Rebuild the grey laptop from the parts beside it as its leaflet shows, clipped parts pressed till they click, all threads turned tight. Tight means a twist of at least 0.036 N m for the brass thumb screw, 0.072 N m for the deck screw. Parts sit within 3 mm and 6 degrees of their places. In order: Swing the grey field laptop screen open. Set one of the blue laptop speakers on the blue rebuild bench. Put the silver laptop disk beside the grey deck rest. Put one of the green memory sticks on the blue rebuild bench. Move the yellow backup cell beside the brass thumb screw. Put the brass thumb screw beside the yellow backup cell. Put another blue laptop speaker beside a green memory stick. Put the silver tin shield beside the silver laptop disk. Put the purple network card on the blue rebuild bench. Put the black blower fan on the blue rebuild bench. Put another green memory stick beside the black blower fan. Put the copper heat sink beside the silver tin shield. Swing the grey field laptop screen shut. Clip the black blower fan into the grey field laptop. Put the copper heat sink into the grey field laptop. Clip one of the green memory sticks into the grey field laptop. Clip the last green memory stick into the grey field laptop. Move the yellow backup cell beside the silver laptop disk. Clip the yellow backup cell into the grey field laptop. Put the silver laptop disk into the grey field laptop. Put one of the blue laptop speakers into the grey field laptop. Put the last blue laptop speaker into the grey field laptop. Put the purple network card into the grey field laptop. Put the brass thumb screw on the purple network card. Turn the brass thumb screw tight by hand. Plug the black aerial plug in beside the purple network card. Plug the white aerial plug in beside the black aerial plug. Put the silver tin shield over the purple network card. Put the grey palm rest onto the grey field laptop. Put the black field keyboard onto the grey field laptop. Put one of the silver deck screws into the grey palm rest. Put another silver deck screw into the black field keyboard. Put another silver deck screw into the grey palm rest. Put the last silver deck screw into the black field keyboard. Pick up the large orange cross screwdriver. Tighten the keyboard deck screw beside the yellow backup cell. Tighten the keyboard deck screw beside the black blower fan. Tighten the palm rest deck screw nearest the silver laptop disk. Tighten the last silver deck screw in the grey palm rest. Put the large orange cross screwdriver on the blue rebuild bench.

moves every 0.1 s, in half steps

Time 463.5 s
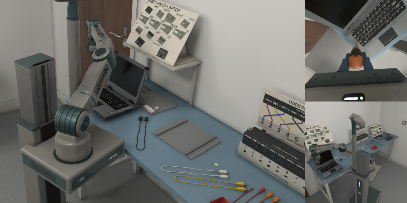C529 R438701718505600500502500400031e459656634

R501508498
R500500500
hold
hold
hold
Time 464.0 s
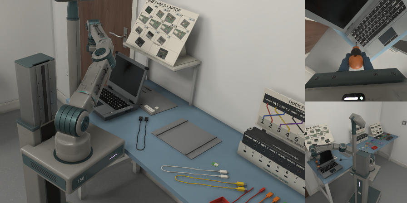C529 R438701718506600500502500400031e459656634

hold
hold
hold
R501500498e505508503
Re509520505
Re508524507
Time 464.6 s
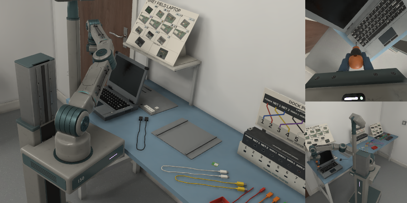C529 R438701718506600500502500400031e460658635

Re505524507
hold
R501502498
R503504499500512500500
R502504501500554500500
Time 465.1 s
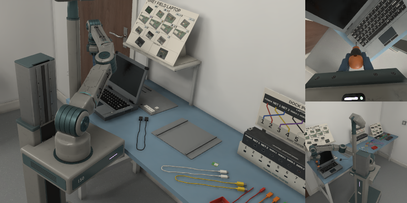C529 R438701718505600500499501400031e461661635

R502504505498588499500e478510506
R499504502499572497500
R500504500
R503504499500506500500
hold
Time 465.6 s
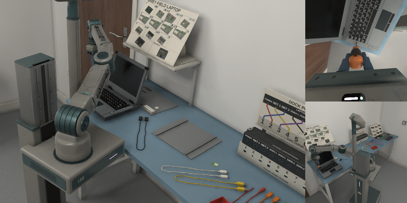C529 R439701718504600499455501411031e459661636

hold
hold
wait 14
R499508502
R499512502
R499514502
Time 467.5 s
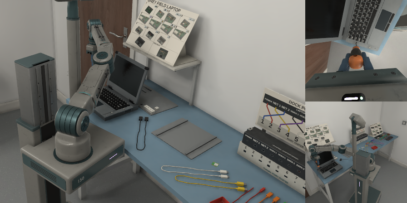C529 R438701718505600499455501411031e458661636

R499514502e503514504
hold
hold
hold
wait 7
R499518502
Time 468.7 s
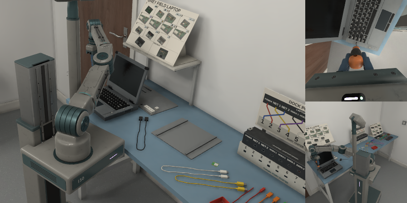C529 R438701718505600499455501411031e458662637

R497524501500506500500
R496524503500524500500
R500524504499522502500
hold
hold
